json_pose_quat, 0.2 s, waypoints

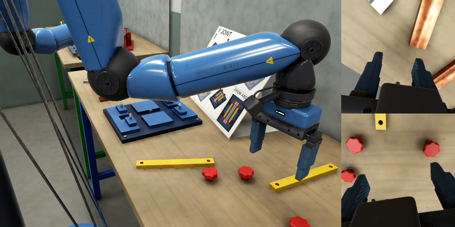R 374 -483 981, 0 0 -100, 0 -100 0, 94. L 345 347 895, 0 0 -100, 36 -93 0, 46. Base. Camera -58 -713 1303, 53 72 -45, 81 -59 1
{"right": {"position": [0.374, -0.483, 0.981], "rotation": [0.000, -1.000, 0.001, 0.000], "gripper": 0.094}, "left": {"position": [0.345, 0.347, 0.895], "rotation": [0.001, 0.983, 0.184, -0.001], "gripper": 0.046}, "base": [0.000, 0.000, 0.000]}

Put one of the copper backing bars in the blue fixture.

{"left": {"position": [0.348, 0.347, 0.899]}}
